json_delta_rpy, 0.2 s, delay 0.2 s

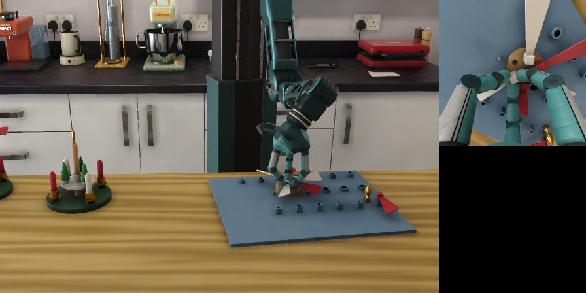R 451 -148 50, -6 -1 -100, 3 100 -1, 9, tips 0 -13 151, 12 7 151, -10 6 150. Base. Camera 1500 -803 600, -86 38 -35, 40 92 1

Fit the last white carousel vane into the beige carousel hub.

{"arm": {"position": {"x": 1.1, "y": 2.0, "z": 1.4}, "rotation": {"roll": 0.0, "pitch": 0.1, "yaw": 6.4}, "grip": 0.00, "thumb": {"thumb_x": 0.0, "thumb_y": -0.9, "thumb_z": 0.3}, "index": {"index_x": -0.1, "index_y": 1.4, "index_z": 0.3}, "middle": {"middle_x": -1.5, "middle_y": 0.5, "middle_z": 1.5}}}
